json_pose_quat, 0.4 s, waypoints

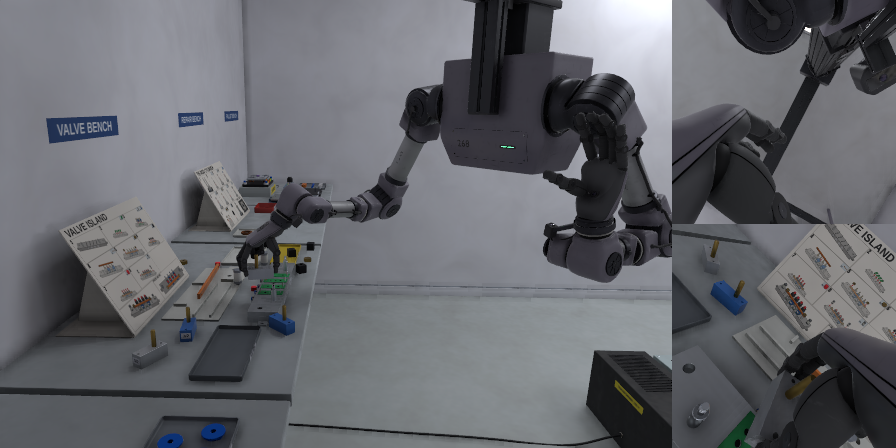R 443 -448 99, 0 1 -100, 92 -38 0, 64, tips 15 8 124, 24 87 125, 5 87 125, -12 42 56, -28 39 51. L 244 277 483, 76 -17 62, 61 -13 -78, 96, tips 15 12 123, 26 -105 124, 5 -106 125, -16 -106 122, -40 -102 103. Base. Camera 1039 684 545, -59 -77 -24, -80 60 1
{"right": {"position": [0.443, -0.448, 0.099], "rotation": [0.001, -0.832, -0.555, -0.004], "gripper": 0.064, "thumb": [0.015, 0.008, 0.124], "index": [0.024, 0.087, 0.125], "middle": [0.005, 0.087, 0.125], "ring": [-0.012, 0.042, 0.056], "little": [-0.028, 0.039, 0.051]}, "left": {"position": [0.244, 0.277, 0.483], "rotation": [0.563, -0.270, 0.340, -0.703], "gripper": 0.096, "thumb": [0.015, 0.012, 0.123], "index": [0.026, -0.105, 0.124], "middle": [0.005, -0.106, 0.125], "ring": [-0.016, -0.106, 0.122], "little": [-0.040, -0.102, 0.103]}, "base": [0.000, 0.000, 0.000]}

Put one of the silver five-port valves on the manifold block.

{"right": {"position": [0.425, -0.431, 0.090], "rotation": [0.001, -0.894, -0.448, -0.003], "gripper": 0.050, "thumb": [0.018, 0.036, 0.120], "index": [0.023, 0.074, 0.124], "middle": [0.005, 0.074, 0.123], "little": [-0.027, 0.039, 0.051]}}
